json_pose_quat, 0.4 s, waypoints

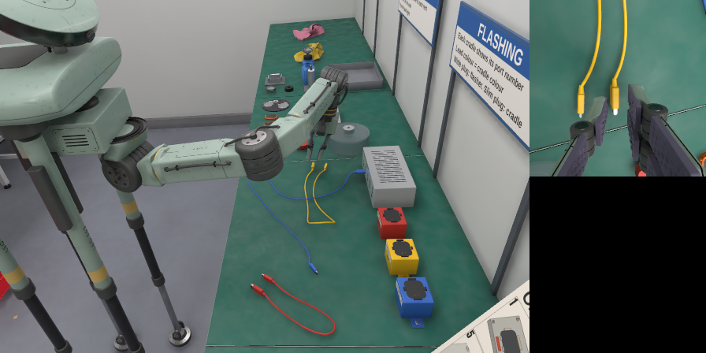R 713 224 863, -22 4 -97, -96 18 22, 19. Base. Camera 653 -841 1525, -8 82 -57, 99 4 -9
{"arm": {"position": [0.713, 0.224, 0.863], "rotation": [0.072, 0.635, -0.764, -0.086], "gripper": 0.019}, "base": [0.000, 0.000, 0.000]}

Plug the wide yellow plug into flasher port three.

{"arm": {"position": [0.720, 0.215, 0.835], "rotation": [0.141, 0.630, -0.746, -0.166], "gripper": 0.018}, "base": [-0.001, 0.000, 0.000]}
